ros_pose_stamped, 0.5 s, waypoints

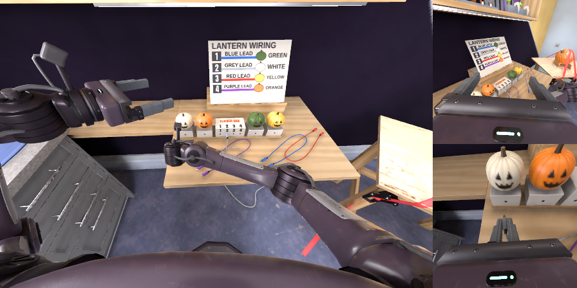R 563 176 54, 76 13 -64, 16 -99 -1, 11. L 452 170 378, 71 -67 -19, -69 -72 -3, 110. Base. Camera 132 6 567, 65 2 -76, 4 -100 0
right_pose: {position: {x: 0.5632, y: 0.1759, z: 0.0544}, orientation: {x: -0.903, y: -0.073, z: -0.421, w: 0.037}}
right_gripper: {position: 0.0106}
left_pose: {position: {x: 0.4519, y: 0.1697, z: 0.3776}, orientation: {x: 0.713, y: -0.295, z: 0.595, w: 0.226}}
left_gripper: {position: 0.1100}
base: {forward: 0.0000, left: 0.0000, turn_left: 0.000}

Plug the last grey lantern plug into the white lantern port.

right_pose: {position: {x: 0.5915, y: 0.1764, z: 0.0512}, orientation: {x: -0.906, y: -0.027, z: -0.423, w: 0.014}}
right_gripper: {position: 0.0000}
left_pose: {position: {x: 0.4518, y: 0.1698, z: 0.3776}, orientation: {x: 0.713, y: -0.296, z: 0.595, w: 0.225}}
base: {forward: 0.0001, left: 0.0002, turn_left: 0.000}
